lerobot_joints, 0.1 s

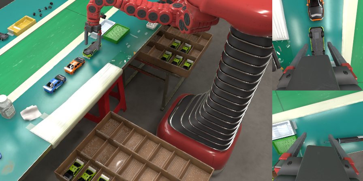R joints -59 26 37 11 12 -39 12, 673 -122 874, 16 -7 -98, -32 -95 2, 80. L joints -42 27 32 6 -2 -35 68, 660 277 799, 0 19 -98, 100 0 0, 71. Torso joints 543. Camera -217 1321 1945, 32 -58 -75, -86 -52 3
{"right_j1.pos": -58.9, "right_j2.pos": 25.7, "right_j3.pos": 36.7, "right_j4.pos": 10.7, "right_j5.pos": 11.6, "right_j6.pos": -39.4, "right_j7.pos": 12.1, "right_grip.pos": 100, "left_j1.pos": -42.0, "left_j2.pos": 26.9, "left_j3.pos": 31.8, "left_j4.pos": 5.7, "left_j5.pos": -2.2, "left_j6.pos": -34.8, "left_j7.pos": 68.2, "left_grip.pos": 89, "t1.pos": 543.2}

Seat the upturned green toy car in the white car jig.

{"right_j1.pos": -58.9, "right_j2.pos": 25.7, "right_j3.pos": 36.7, "right_j4.pos": 10.7, "right_j5.pos": 11.7, "right_j6.pos": -39.4, "right_j7.pos": 12.1, "right_grip.pos": 100, "left_j1.pos": -43.5, "left_j2.pos": 27.0, "left_j3.pos": 32.5, "left_j4.pos": 4.6, "left_j5.pos": -2.2, "left_j6.pos": -33.4, "left_j7.pos": 68.5, "left_grip.pos": 89, "t1.pos": 543.6}
